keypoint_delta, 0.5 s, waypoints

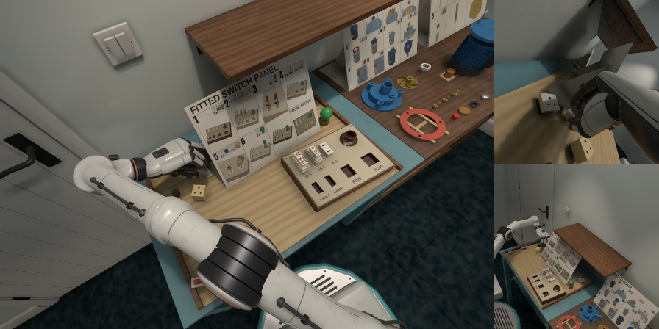R -219 635 379, 40 91 8, 65 -35 67, 30, tips 21 41 176, 34 92 178, 9 92 178, -14 57 94, -30 56 85. Base. Camera 701, -8 85 51, 100 9 0

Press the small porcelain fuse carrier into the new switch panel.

R510524505495501494507498493t500500500i500500500m500500500r500500500l500500500 B500500500
